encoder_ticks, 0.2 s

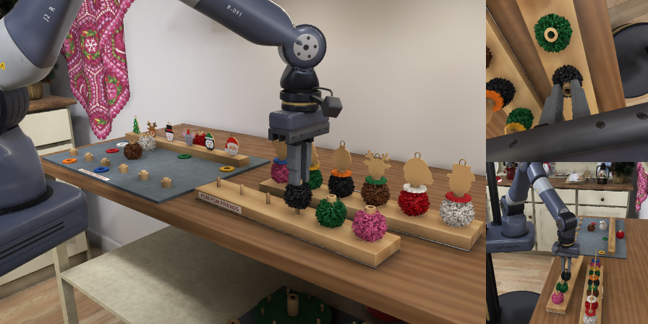R joints 61 47 74 0 59 -131, 314 -451 98, -1 1 -100, -94 34 1, 14. Torso joints 518. Base. Camera -386 -686 348, 86 42 -29, 43 -90 -3
2737,2586,2891,2046,2720,560,14,518,0,0,2048

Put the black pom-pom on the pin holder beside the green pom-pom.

2737,2588,2892,2046,2717,560,13,518,0,0,2048
